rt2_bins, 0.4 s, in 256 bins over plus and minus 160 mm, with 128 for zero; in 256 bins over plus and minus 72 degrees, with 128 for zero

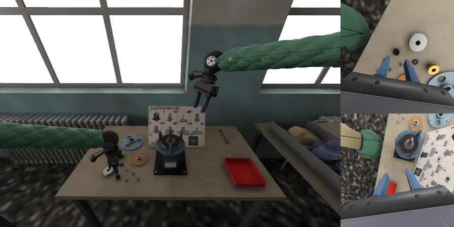R 699 -137 415, -12 21 -97, 89 45 -1, 46. L 609 301 82, -1 4 -100, 92 39 1, 38. Base. Head 0 30. Camera 153 2 704, 86 0 -51, 0 -100 0

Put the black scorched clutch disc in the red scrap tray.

0 140 198 81 137 132 84 149 169 97 151 141 133 52 144 128 128 128 128 128
